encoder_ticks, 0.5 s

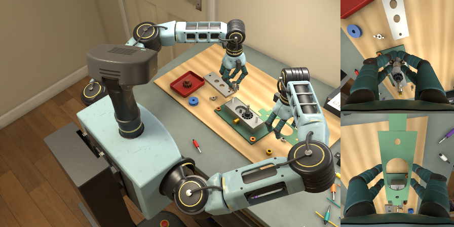R joints 115 39 -110 91 -71 86 53, 509 -178 141, 0 0 -100, -100 9 0, 54, tips 19 -34 131, 19 36 131, -19 35 131, -19 -35 131. L joints 105 20 -101 67 -75 90 24, 566 104 139, 1 0 -100, 93 -37 1, 0, tips 19 7 130, 19 -7 130, -19 -17 131, -19 15 131. Torso joints 660. Base. Camera -168 -531 1033, 37 56 -75, 77 -63 -9
3353,2488,795,3084,1239,3023,2654,54,19,-34,131,19,36,131,-19,35,131,-19,-35,131,3243,2274,897,2813,1191,3070,2322,0,19,7,130,19,-7,130,-19,-17,131,-19,15,131,660,0,0,2048

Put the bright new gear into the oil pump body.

3353,2487,795,3083,1239,3023,2654,51,19,-33,131,19,34,131,-19,34,131,-19,-33,131,3251,2207,902,2871,1213,3049,2638,0,19,6,129,19,-4,129,-19,-12,130,-19,11,130,660,0,0,2048
